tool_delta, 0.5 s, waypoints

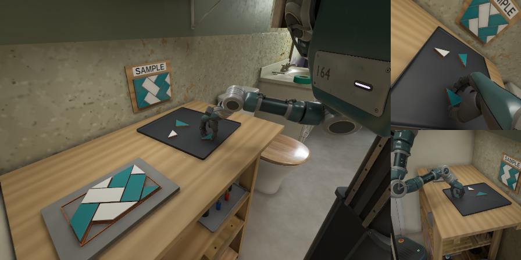R 55 403 665, 0 100 0, -63 0 78, 29, tips 15 25 124, 24 69 126, 6 69 126, -10 40 65, -21 39 58. Base. Camera 424, -1 49 87, 100 1 0

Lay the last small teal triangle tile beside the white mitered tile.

R508498466501499500485t500509498i499496499m500494498r500500495l500500496 B500500500
